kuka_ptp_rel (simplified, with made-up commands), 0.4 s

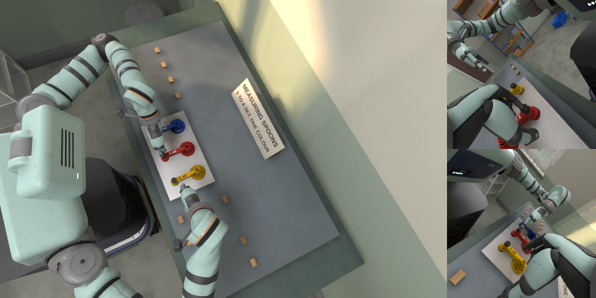R joints 93 88 -39 117 -78 91 121, 469 -186 150, 0 0 -100, 1 100 0, 61, tips 13 -11 103, 13 89 104, 5 36 62. L joints 95 59 -45 125 -105 83 153, 445 32 80, 1 -2 -100, 0 100 -2, 25, tips 13 -13 104, 13 -66 105, 6 -36 62. Torso joints 52. Base. Camera 478 -265 898, 19 24 -95, 90 -42 8

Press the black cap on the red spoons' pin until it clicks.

R: PTP_REL {A1 0.06, A2 0.15, A3 0.12, A4 0.12, A5 0.12, A6 0.01, A7 0.05}
L: PTP_REL {A1 2.12, A2 -0.23, A3 0.94, A4 -0.65, A5 1.17, A6 1.59, A7 0.25}
